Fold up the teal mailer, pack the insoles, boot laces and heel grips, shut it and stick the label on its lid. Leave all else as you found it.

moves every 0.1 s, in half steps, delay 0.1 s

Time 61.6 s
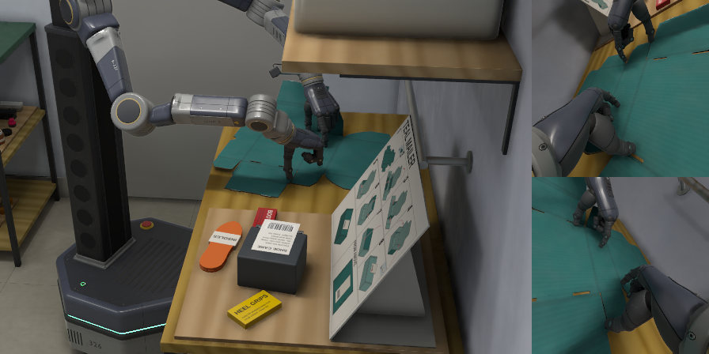C529 R526733672510599507583487554052t515501625i515592625m506544574r490541566l478539559e426691665 L536735725500600500454500589053t514500624i515407625m506457574r490459566l478461559e499679822

R505520460
R501522489
R499532502t495499500 Lt504492501i499506501
R499540506t494499500
R499542511 L497518501
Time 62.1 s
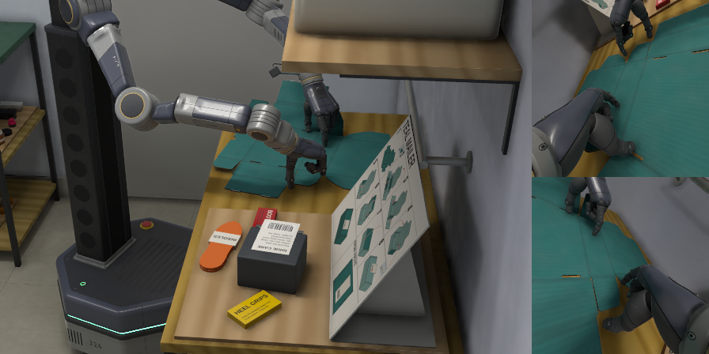C529 R528734667510599506584488554054t518499624i515592625m506544574r490541566l478539559e429688664 L535735725500600500454500589050t514497624i515407625m506457574r490459566l478461559e499679822

R499542515t494502500e494512508 Lt504494501i500506501
R498540517t495505500
R498536517t497508501
R500524518t498510501 Lt505494501
R501506516t501512501 Li500505500
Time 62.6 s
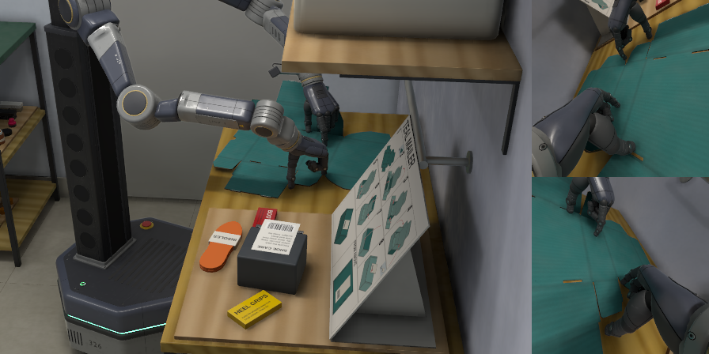C529 R528735670507600504584492554060t510493623i515592625m506544574r490541566l478539559e430687664 L536735725501600500454501589050t514498624i515409626m506457574r490459566l478461559e499679822

R503484521509500491500t503514501 Lt505494501
R504462527508500488500t504513501 L496520504502498501500
R507452535507500490500t503502501 Li500502500
R509456540506500492500t502496500 Li500501500
R512470544504500493500t502494500 Li500501500
